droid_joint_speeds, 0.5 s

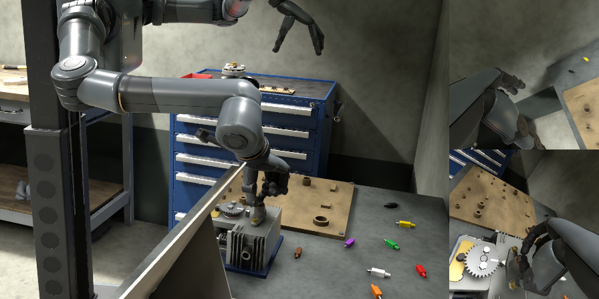R joints 16 67 -6 73 103 -76 -66, 533 -507 108, 1 5 -100, 58 81 5, 2, tips 17 33 107, 25 60 109, 6 44 75, -13 40 67. L joints 80 39 -57 104 55 -95 74, 607 -13 362, 0 0 -100, -100 0 0, 96, tips 17 13 122, 29 -106 123, 6 -107 125, -18 -107 121. Torso joints 745. Base. Camera 523 -1418 522, -7 95 -32, 99 9 4

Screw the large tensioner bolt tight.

[-0.01, 0.00, 0.01, 0.01, -0.01, 0.02, 0.03, 1.00, 0.001, 0.009, -0.006, -0.001, -0.014, -0.007, 0.000, 0.000, -0.007, 0.000, 0.000, -0.008, 0.00, 0.00, 0.00, -0.01, 0.00, 0.00, 0.00, 0.00, 0.000, 0.000, 0.000, 0.000, 0.000, 0.000, 0.000, 0.000, 0.000, 0.000, 0.000, 0.000, 0.000, 0.000, 0.000, 0.000]
